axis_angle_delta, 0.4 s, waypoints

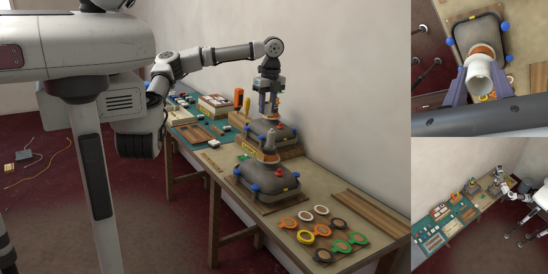R 751 128 1104, 0 -1 -100, 100 -2 0, 34. Base. Camera 83 -681 1470, 41 80 -43, 89 -45 2

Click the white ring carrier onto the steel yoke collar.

position: 0.0 0.0 0.0; gripper: 2.2
base: -0.5 -3.1 -0.1
